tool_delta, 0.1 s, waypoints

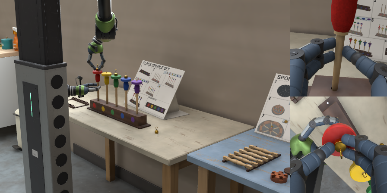R -285 477 2400, 4 100 0, 98 -4 21, 9, tips 0 -14 145, 12 13 146, -12 12 146. L -287 595 2398, 75 0 67, 67 0 -75, 6, tips 0 13 145, 12 -11 146, -12 -11 146. Base. Camera 740, 0 26 96, 100 0 0

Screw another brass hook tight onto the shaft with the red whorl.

R502500500500496621491t500510496i500491497m500492497 L500500500528500500494t500489496i500509496m500510496
